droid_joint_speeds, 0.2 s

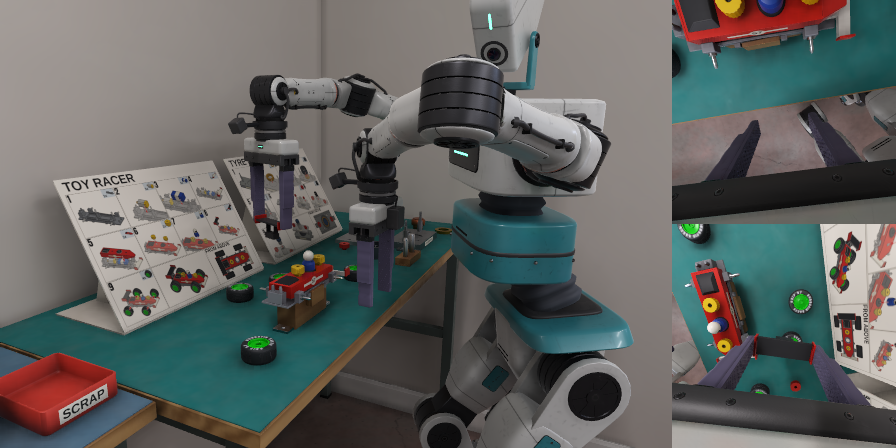R joints 109 7 -103 65 -68 89 15, 530 -25 167, 0 0 -100, 65 -76 0, 85. L joints 109 43 -109 130 98 -76 53, 331 150 73, 0 0 -100, -50 -87 1, 74. Torso joints 301. Base. Camera 430 992 392, -3 -97 -22, -100 3 1

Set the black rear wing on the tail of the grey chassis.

[0.00, 0.00, 0.00, 0.00, 0.00, 0.00, 0.00, 0.37, 0.00, 0.02, 0.00, 0.02, 0.00, 0.00, 0.00, 0.42, 0.000, 0.000, 0.000, 0.56]
